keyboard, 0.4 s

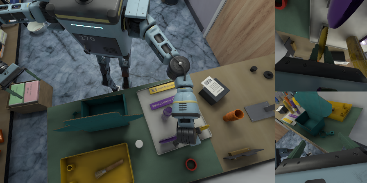R -583 656 292, 68 58 -45, -55 0 -83, 110. L 287 817 85, 48 86 17, -32 -1 95, 18. Base. Camera 940, -3 93 37, 100 3 0

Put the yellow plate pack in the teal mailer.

L> r7 s1 x4
